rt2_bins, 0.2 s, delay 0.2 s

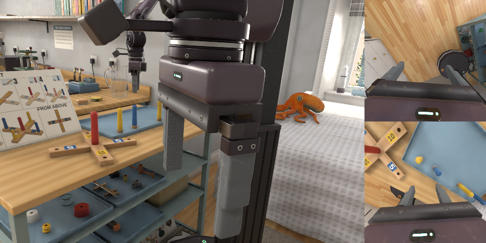R 198 -431 207, 0 0 -100, -38 -93 0, 54. L 374 520 284, 0 1 -100, 0 -100 -1, 110. Base. Camera 487 731 419, -39 -87 -29, -92 39 6

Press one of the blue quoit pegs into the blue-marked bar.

0 98 105 125 128 128 147 129 128 128 128 128 128 128 0 128 128 128
